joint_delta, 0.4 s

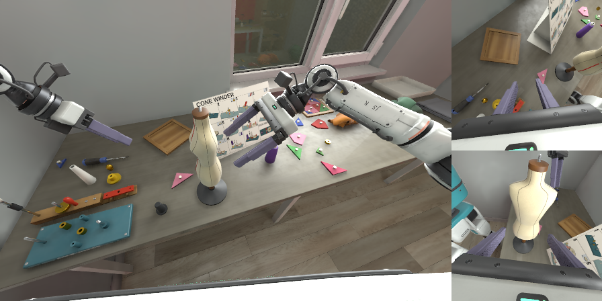R joints 69 45 -64 98 -64 71 -54, 447 -46 1028, -13 75 -65, 99 17 0, 116. L joints 51 59 -31 98 -95 91 2, 515 311 1009, 27 -36 -89, -46 -86 21, 49. Torso joints 386. Base. Camera 148 -5 1352, 66 -4 -75, -6 -100 0

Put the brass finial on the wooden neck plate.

R500497498504496495506500 L531472436367403529539500 B500500500
